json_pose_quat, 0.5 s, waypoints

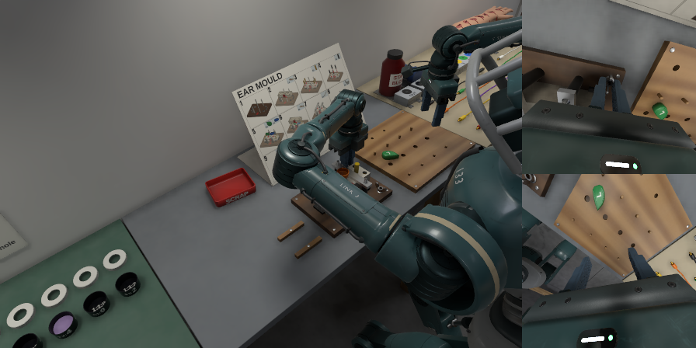R 352 -228 144, 0 0 -100, 83 -56 0, 66. L 456 -14 27, -1 -2 -100, 0 -100 2, 13. Base. Camera -76 621 751, 63 -39 -67, -60 -79 -10
{"right": {"position": [0.352, -0.228, 0.144], "rotation": [0.003, 0.883, 0.470, 0.000], "gripper": 0.066}, "left": {"position": [0.456, -0.014, 0.027], "rotation": [0.008, 1.000, -0.002, -0.005], "gripper": 0.013}, "base": [0.000, 0.000, 0.000]}

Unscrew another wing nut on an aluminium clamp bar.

{"left": {"position": [0.457, -0.012, 0.060], "gripper": 0.014}, "base": [0.000, 0.000, -0.001]}
